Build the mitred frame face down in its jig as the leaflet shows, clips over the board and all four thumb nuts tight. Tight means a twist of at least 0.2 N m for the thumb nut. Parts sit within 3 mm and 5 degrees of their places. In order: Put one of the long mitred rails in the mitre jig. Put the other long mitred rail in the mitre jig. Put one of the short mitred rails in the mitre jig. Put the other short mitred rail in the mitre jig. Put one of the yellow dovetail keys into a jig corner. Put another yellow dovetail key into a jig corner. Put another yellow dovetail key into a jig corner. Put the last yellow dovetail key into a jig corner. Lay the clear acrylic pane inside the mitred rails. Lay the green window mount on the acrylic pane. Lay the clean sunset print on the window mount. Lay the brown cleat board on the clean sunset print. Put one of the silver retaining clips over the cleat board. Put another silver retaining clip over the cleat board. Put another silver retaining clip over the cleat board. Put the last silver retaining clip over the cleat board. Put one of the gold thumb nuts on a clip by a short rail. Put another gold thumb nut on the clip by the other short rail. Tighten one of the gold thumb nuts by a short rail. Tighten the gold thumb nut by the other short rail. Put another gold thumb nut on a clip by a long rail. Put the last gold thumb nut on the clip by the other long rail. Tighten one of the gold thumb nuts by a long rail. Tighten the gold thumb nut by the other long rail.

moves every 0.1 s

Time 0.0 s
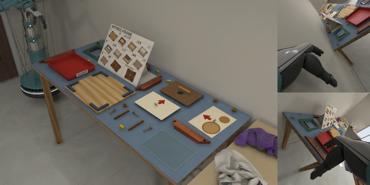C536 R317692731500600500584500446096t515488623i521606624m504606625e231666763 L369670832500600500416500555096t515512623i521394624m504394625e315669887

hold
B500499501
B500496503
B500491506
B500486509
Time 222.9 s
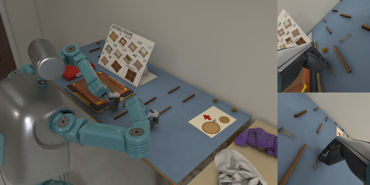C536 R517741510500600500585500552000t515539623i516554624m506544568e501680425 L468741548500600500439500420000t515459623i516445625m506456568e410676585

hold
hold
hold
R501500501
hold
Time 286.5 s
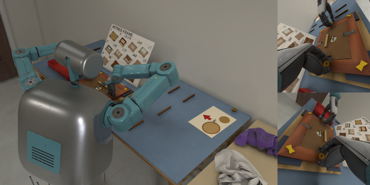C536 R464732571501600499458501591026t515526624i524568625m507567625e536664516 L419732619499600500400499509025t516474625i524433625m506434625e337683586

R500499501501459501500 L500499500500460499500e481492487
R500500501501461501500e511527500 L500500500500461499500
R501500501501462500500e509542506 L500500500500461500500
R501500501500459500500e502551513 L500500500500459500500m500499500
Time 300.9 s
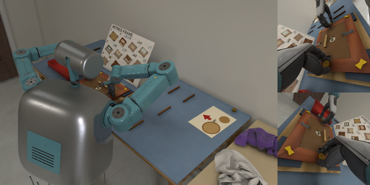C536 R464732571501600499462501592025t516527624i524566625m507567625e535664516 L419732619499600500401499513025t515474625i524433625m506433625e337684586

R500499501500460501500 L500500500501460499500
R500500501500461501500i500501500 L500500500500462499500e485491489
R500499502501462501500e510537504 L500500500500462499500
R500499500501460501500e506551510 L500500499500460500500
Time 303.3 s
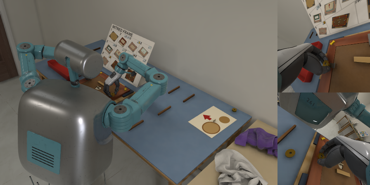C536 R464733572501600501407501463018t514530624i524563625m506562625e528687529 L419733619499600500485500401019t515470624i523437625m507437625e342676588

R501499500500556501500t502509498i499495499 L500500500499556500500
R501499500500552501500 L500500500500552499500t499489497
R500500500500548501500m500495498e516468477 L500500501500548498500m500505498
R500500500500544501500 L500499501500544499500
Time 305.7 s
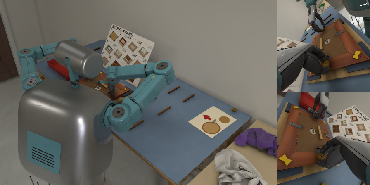C536 R464732571501600500483500599025t515526624i524566625m506566625e534666519 L418732620499600501407498536024t514472624i524434625m506433625e342684588

R500500500500455501500t500501500e517501482 L500500500500454499500i500499500
R500500501500458501500 L500500500500458499500i500499500
R500499502500460501500i500501500 L500500499500460499500e483493488
R500499501500461501500e508532503 L500499499500461499500
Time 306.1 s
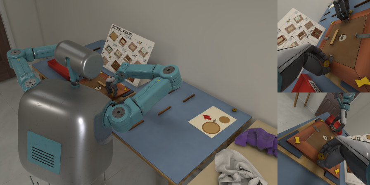C536 R464732571500600500429500571025t515526624i524567625m506567625e539669514 L418732620499600500403499474025t514473624i524433625m506433625e332681582

R500500500500460500500e505550510 L500500499500460500500
R501501500500457500500 L500501500500457500500t501500500
R501501500500454500500 L501501501500454500500e508499506
R500500500501450500500 L500499501501450500500
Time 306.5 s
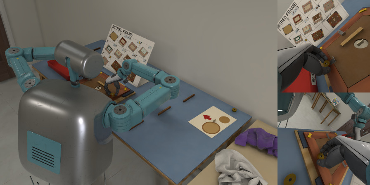C536 R464732572500600500402500518026t515527624i524567625m506567625e538685520 L418732619499600499435499424025t515473624i524433625m506433625e332679582

R500500500501446499500 L501499501501445500500
R500501500500443499500 L501499501501443500500
R499501500500443499500t500503500i500498500m500497500e454498532 L500500500501443500500t500497500i500502500m500503500e549489520
R499502500500443499500t500505500i500496500m500495500 L500502500500443500500t500499500i500504500m500505500
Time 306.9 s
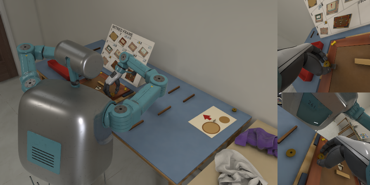C536 R464732571499600500418499442025t515527624i524567625m506567625e523690533 L419732620500600500508500400025t515473624i524433625m506433625e347676590

R500502500501447499500t500505500m500495500e454493523 L500503500500447501500i500504500m500505500e551491514
R500503500500465499500t501500500i500496500m500499500 L500503500500465501500i500505500m500504500
Rt500503499i500501500m500499499 Lt501495499i499500500m500501499
Rt499507498i500499500m500498499 L500500499t501490498i499501499m500502498
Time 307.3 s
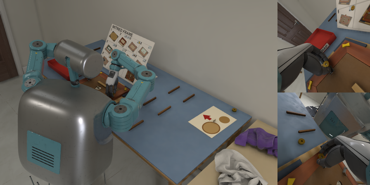C536 R464732571499600499457499410021t516528625i524563625m506564625e511688539 L419732620500600501556500417021t515474625i524438625m506438626e361674593

Rt500511497i499498499m500496498 Lt501489497i499501499m500503498
Rt500512497i499496499m500495498 Lt501490498i500504499
Lm500504499
Lt501490498m500505499
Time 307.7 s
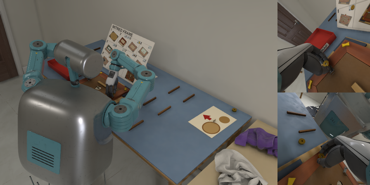C536 R464732571500600500457500410018t516530624i523562625m506563625e511688539 L419732619500600500556500417019t515471624i524437625m506437625e361674593

R500500500500501500500 L500500500500501500500
R499500500500518500500 L500500501500518500500m500505498
R499500501500540500500e534502485 L500501501500540500500e465500490
R499500501500553500500 L500500500500553500500
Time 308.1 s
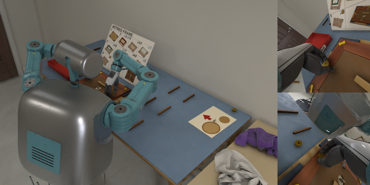C536 R464733571500600500434500425018t516530624i523562625m507563625e517689536 L419733619500600500532500405018t515472625i524438625m506439625e355674592

R500500501500556500500 L500500500499556500500
R500500501500557500500e544495468 L500500500499557500500e451512479
R500500501500557501500 L500500500500557499500
R500500501500553501500e530482470 L500500500500554499500
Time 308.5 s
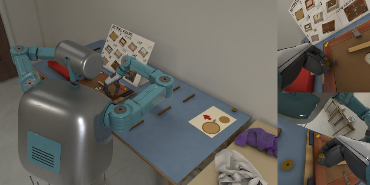C536 R463733571501600500400501496018t516530624i523562625m507564625e535687524 L419732619499600500454499411018t516471625i524437625m506438625e336678584

R500500501500549501500e520472475 L499501500500549499500
R501500501501545501500 L500500500500545499500
R501500501501542501500e503466487 L500500500500542500500t499490497i499505498m500504498
R501500502500540501500 L500500500500540500500
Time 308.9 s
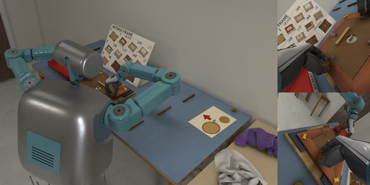C536 R463733571500600501418500558018t516530624i523562625m507564625e540675515 L419732619499600500409500458018t516471624i524437625m506438625e331681582

R500500501499540500500e490468499 L500500500500540500500
R500500501499541500500 L500500500500541500500
R501500501500542500500 L500500500500543500500
R501500501500547500500 L501500500500547500500
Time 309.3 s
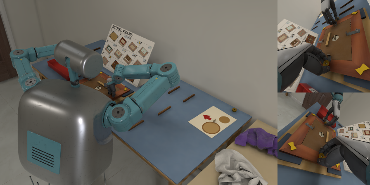C536 R463733571500600499463501593018t516530624i523562625m507564625e536665517 L418733620500600500401500515018t515470624i524437625m506438625e337684586

R501500501500553500500e468490524 L501500500500552500500
R500500501501556500500 L500500500500556500500
R501500501501557500500e453489529 L500500500500557500500
R501501500500557500500 L500500500500557501500e556497513
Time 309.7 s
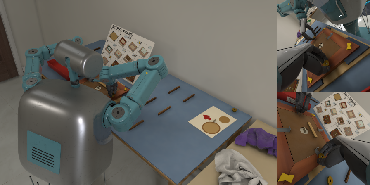C536 R463732572500600500539500592018t516530624i523562625m507564625e520661528 L419733619501600500440500580018t515470624i524437625m506438625e356686594

R501500500500556500500t500509498i500498499 L500500500500556501500t499492498i499505499m500503499
R501500499500541500500t500504499i500499500m500498499 L500499500501541501500t500496500i500502500m500501500
R500499499t500500499i500501500m500501500 L500499500t501500500i500499500m500499500
R500498500500488499500t500499500 L500498500501489501500t500501500
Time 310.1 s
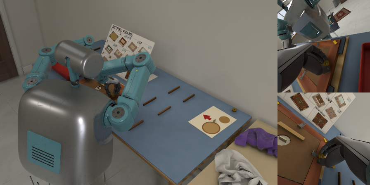C536 R463732572500600500582500557019t516529624i524563625m507564625e508662534 L419732619501600500492500600019t515471625i524436625m506437625e371685596

R500498500500462499500t500498500i500502500m500502500e528495486 L500498500501463501500t500502500i500498500m500498500e467497496
R500498500500448500500t500498500i500503500m500502500 L499498500500447501500i500498500
R500499499500443500500i500502500e548502473 L499499500500443500500
R500500500500442500500 L500500500500443500500i500500499e444499483
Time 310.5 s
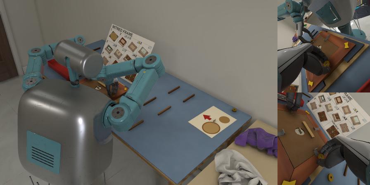C536 R463732572500600500532500595024t516527624i524565625m507566625e522661526 L419732619499600500434499575023t515473625i524434625m506435625e354685593

R500500500500442500500i500501500 L500500501500443500500i500501500m500498500
R500499499500446501500t499500500e535511473 L500499500500446499500t500501500i500500501e456494479
R501500499500452501500t499500500e522504479 L500500500500452499500i500499501
R500500500500456501500 L500500500501457499500i500499500m500499500
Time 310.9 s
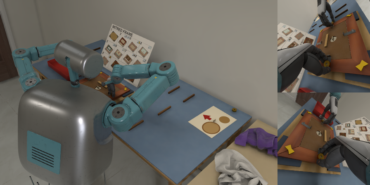C536 R464732571501600499458501591025t516526624i524566625m507567625e536664516 L419732620498600500400498509024t515473625i524434626m506434625e337683586

R500499501501459501500 L500500500501460499500
R500499502501462501500i500501500m500501500e511527500 L500500499501461499500
R500499501501462501500e509542506 L500500500500461499500
R500500500500459500500e503551512 L500500500500459499500
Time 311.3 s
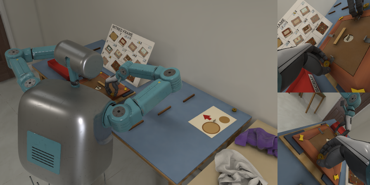C536 R463732572500600500416500554026t516526624i524567625m507567625e540674516 L418732619499600500411499454025t514474625i524433625m506433625e331681581

R501500500500456500500 L500500500500457500500
R500501500500452500500 L501499500500453500500
R500501500500447500500 L501500500500447500500
R500501500500444500500e464510531 L500500501501444500500
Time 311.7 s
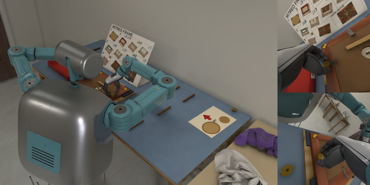C536 R464732572500600500401500489026t516526624i524567625m507568625e534689525 L419732619499600499459499409025t514474625i524433625m506433625e336678585

R500500500501443499500 L500500501501443500500
R499501500501443499500t500505500i500497500m500495500e453494530 L500500500501443500500t501494500i500504500m500505500
R499503500501443499500 L501502500500443500500
R500503500500455499500t499500500i500497500m500495500 L501503500500455501500t501499500i500505500m500505500e544497511
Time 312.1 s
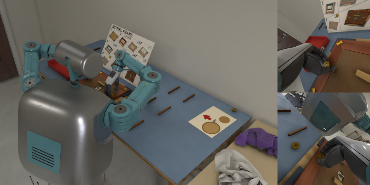C536 R463732571499600500440499420022t516528625i524565625m507564625e516688537 L419732619501600500538500407021t514472625i524436625m506436625e355675592

R500502500500477498500i500497501m500499500 L500502500500476501500t501496499i499500500m500500499
Ri500497501 Lt501492498i500501500m500502499
Rt500502500i500501500m500499500 Lt501488497i499502499m500503498
Rt501506499i500499499m500497499 Lt501491498i500503499m500503499
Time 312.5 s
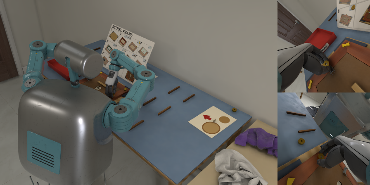C536 R463732571500600500457500410022t515527624i524563626m507564625e511688539 L419732619500600500556500417019t515471625i524437625m506437625e361674593

Lt500492498i499504499
Rt500506499m500496499 Lt500491498m500504499
R500500501500512500500i500498500e510498495 L500500500500512500500t500489497i499504499
R500500501500533500500t500506498i499497499m499495498 L500500501500534500500i500505499
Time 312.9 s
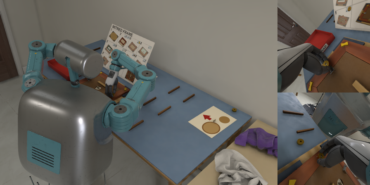C536 R463732572500600500446500416019t515529624i524564626m507563626e512688538 L419732619500600500546500411018t515471624i523437625m506437625e360674593

R500500500500550500500t501507498e543501478 L500500501500550500500m500504499e455503488
R500500500500557500500t502508498i499496499m499494498 L500500501500556500500
R501500500500558501500t502509498e546495468 L500500500499557500500i499503499
R501500500500557501500t502510498i500495499 L500500500499557500500
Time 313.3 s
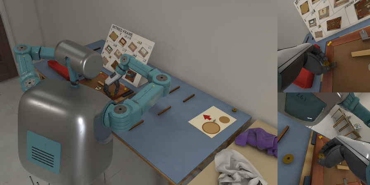C536 R464733572501600500402501479018t514530624i524564625m506562625e529687528 L419732619499600499469499405018t515470624i524438625m506437625e341677587

R500500500500555501500 L500500500500555499500
R500500500500551501500i499495498e524477473 L500500500500551499500e476508486
R500500500501547501500e514464478 L500500500500547499500
R500499500501543501500 L500500501500544499500
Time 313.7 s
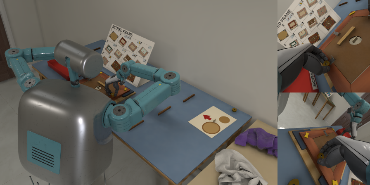C536 R464733572501600500412501548017t514530624i524564625m506562625e540678517 L419733619499600500414499448018t515470624i524437625m506437625e331680582

R500499500500540501500 L500500501499541499500
R499500500500539501500 L500500501500540500500
R499500499500542501500e493491504 L500500500500542500500
R499500500500545501500 L500500500500544500500
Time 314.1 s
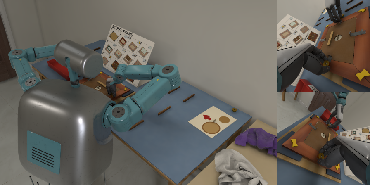C536 R464733571501600500454500589017t514530624i524563625m506562625e538668515 L419733620499600500400499504018t515470624i524437625m506437625e334683584

R500500501500549501500 L500500501500548500500
R499500501500553500500e469490526 L500500500500553500500
R499500501500556500500 L500500500500556500500
R500500501500557500500e455491530 L500500500500557500500
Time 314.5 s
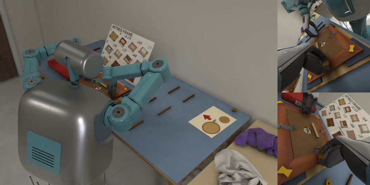C536 R463733572499600500527500596018t514530624i524563625m506561625e527665525 L419733620501600500430500572018t515470624i524437625m506437625e349686592

R500500500500557500500 L500500500500558501500e558497514
R500500500500557499500 L500500500500557501500t499491498m500505498
R500500500500544499500t501505499i500498500m500498499 L501500500500543501500t499496499i500502499m500503499
R499499500t500501500i500501500m500501500 L500499500500521502500t501500500i500499500m500499500
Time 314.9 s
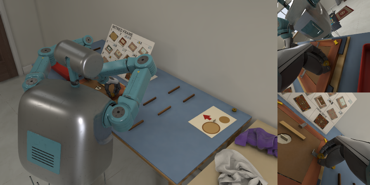C536 R464732572500600501581500558018t513529624i524563625m506561625e510665534 L419733619501600499491501600019t515470624i524437625m506437625e370686596

R500498500499492500500t500499500 L500498500501492502500t500501500e494496499
R500498500499465500500t501499500i500502500m500502500e524493486 L500498500501465501500t500501500i500498500m500498500
R500498500500449499500t501498500i500503500m500502500 L499498500501449501500t500502500i500498500m500498500
R500499499500444500500m500503500 L499499500500444500500i500498500m500497500
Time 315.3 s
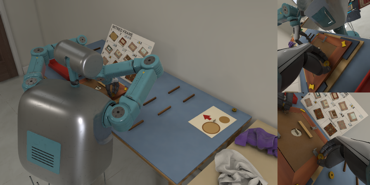C536 R463732572500600500542499591023t514527625i524566625m506564625e518663530 L419732619499600501444499583023t515472625i524434625m506434626e361685595

R500501499499444500500i500501500e547510471 L500500500500443500500m500498500e444499484
R500500500500443500500i500499500m500503500 L500500501500442500500t500501500
R500500499500446500500t501500500i500500501e535510472 L500500500500446499500
R501500499500452501500e523502477 L500500500500451499500
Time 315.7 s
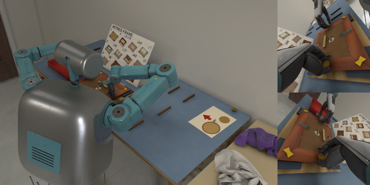C536 R463732571501600500466500594025t514526625i524566625m506567625e535667518 L419732620499600500402499519025t515473625i524433625m506433626e340684588

R501500500499456501500i500501500m501501500 L500499500501455499500
R501500502500458501500 L499500500501458499500
R500499502500460501500e509527500 L500500500500460499500e486491490
R499499501500461501500e506543507 L500500499500460500500
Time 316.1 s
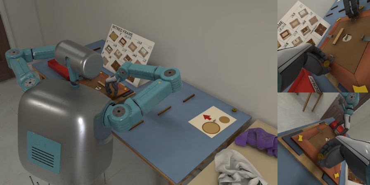C536 R463732572500600500419500559026t515526625i524567625m507568625e540672515 L419732620499600500408499460026t515473625i524433625m506433626e331681582

R500500500500458500500e499549513 L500500499500458500500
R501501500500455500500 L500500500500456500500e506500504
R501501500500452500500 L500500501500452499500
R500501500500447500500 L500500501501447499500
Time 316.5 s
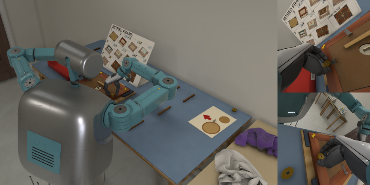C536 R464732572500600500400500498026t515526625i524567625m507568625e537688522 L418732619500600499452499412026t515473625i524433626m506433626e333680583

R499501500500444500500 L501499501501444500500
R499500500501443499500t500502500m500499500e457499532 L501500501500443500500t500499500i500501500m500501500e548486521
R500501500501443499500t500506500i500496500m500495500e454492530 L501501500500443500500t500494500i500505500m500505500e553484518
R500502500501443499500e452490526 L500502500500443501500
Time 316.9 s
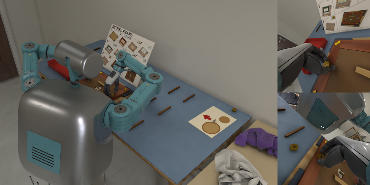C536 R464732571499600500433499426022t515529625i524565625m507565626e520689534 L419732619501600500530500405021t515472625i524436626m506435626e351675591

R500503500500457499500t500501500i500496501m500494500 L500502500500457501500t500499500i500505500m500505500e542492509
R499502500500479498500t500503499i500501500m500499499 L500501500500478501500t501496498i499501499m500500499
R500501500t500508498i500499500m500498499 Lt502491497i499502499m500501498
Rt500513496i499498498m500498498 Lt503487497i499502499m500502498
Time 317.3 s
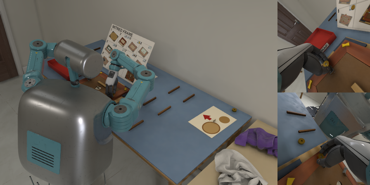C536 R463732571499600500457499410019t516529625i524563625m507563625e510688539 L419733619500600500556500417019t514471624i524437625m506437625e361673593

Rt500514496i499496498m499496498 Lm500503499
Rt499512497i500497499 Li500504499
R500500500501510499500e509497497 L500500501500510500500m500503499
R499500501501532499500 L499500501500532500500
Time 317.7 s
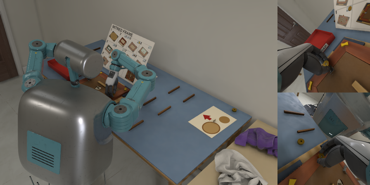C536 R464733572500600500448500415018t515530624i524562625m506564625e512688538 L419733619500600500547500412018t515471624i524437625m506437625e360673593

R499500501500549499500t499510498i499499500m500496499e542500478 L499500501500549500500t502490497e456503487
R500500501500556500500t499508498i499499500m500496499 L500500501500556500500
R500500500500557501500e545495469 L500500501500557500500
R500500501500557501500i500498499 L500500501499558500500
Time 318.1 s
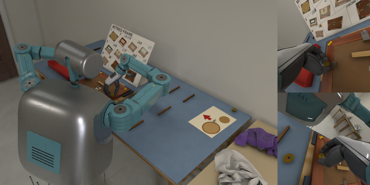C536 R464733572501600500403501478018t514530625i524563625m506564625e529687528 L419733619499600500472500404018t516471624i524437625m506438624e341676587

R500500501500555501500t501510497i500497499m500495498e533484469 L500500501499556500500
R500500501500550501500t502511497i499496499m500494498 L500500501500552499500
R500499501500546501500t503510497e514466479 L500499500500548498500t498490498e487505490
R500499501500543501500 L500499500500543498500
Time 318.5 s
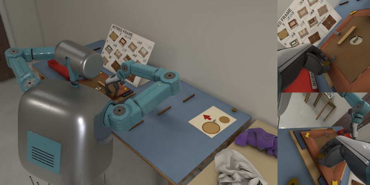C536 R464733572501600500411501546017t513531624i524564625m506563625e539678517 L418733619499600500415499447017t518470624i524437625m506438624e331680582

R499499500500540501500m500496499 L500499501500540499500
R499500499500539501500 L501500500500539500500t496491497i499506498
R499500499500541501500t506510498e493487502 L501500500500541500500e514513511
R499500500500544500500 L500500501500544500500
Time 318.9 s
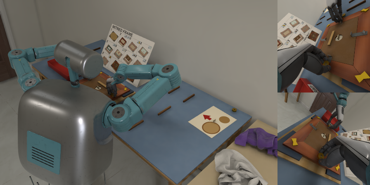C536 R464733571500600500451500587017t510532624i524564625m506563625e538666515 L419733619499600500400499501017t519470624i524437625m506437624e334683584

R499500501500548500500 L500500502500548500500t494491497i499504499
R498500501500552500500t510509498i499494498 L500500502500552500500e540503520
R497500500500556501500 L500500500500556500500
R496499500500557500500t512509498m500499499e453492532 L500500499500558500500
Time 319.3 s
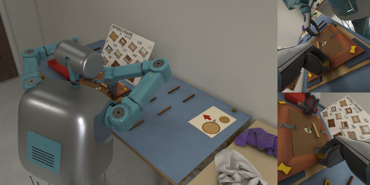C536 R464733571499600500523501597016t511531624i524563625m506562625e528664523 L419732620500600501427500569018t514470624i524436625m506437624e349686591

R498500501500558499500e450494530 L500501500500558500500e557498515
R498500501500558499500 L500501500500557501500
R497499501500547499500t506506499i499497499m500499500 L499500500500547502500t499495499i499504499m500501500e547493505
R497499502500526499500t501500500i501500500m500502501 L499500500500526502500t499499500i500501500m500499500
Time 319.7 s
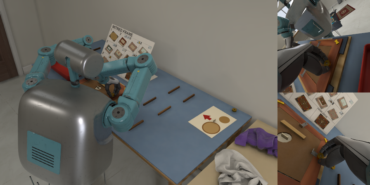C536 R464733571500600500580500560017t512530624i524563625m506561624e510663534 L419732620501600500490501599017t512469623i524435626m506438624e370685596

Rt499500500i500501500m500502501 Lt501501500i500499500
Rt500499499i500503500m500502500 Lt501502500i500499500m500498500
Rt501499500i500503500m500503500 Lt501503500i500498500m500498500
Rt501498500i500504500m500503500 Lt501503500i500498500m500498500
